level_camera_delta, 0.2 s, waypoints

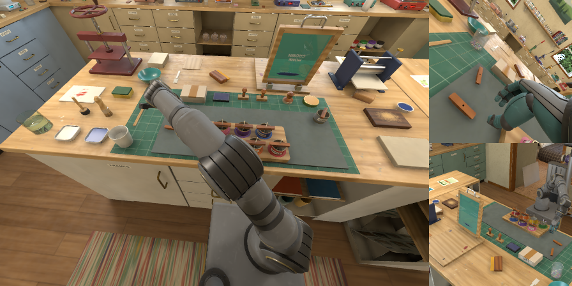R -148 472 477, 0 100 0, 21 0 98, 27, tips 12 20 105, 20 60 105, 5 59 105. Base. Head 6 54. Camera 572, 0 81 58, 100 0 0

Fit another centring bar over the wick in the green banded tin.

R462527504500500501501t500500500i499500501m500500501 B500500500
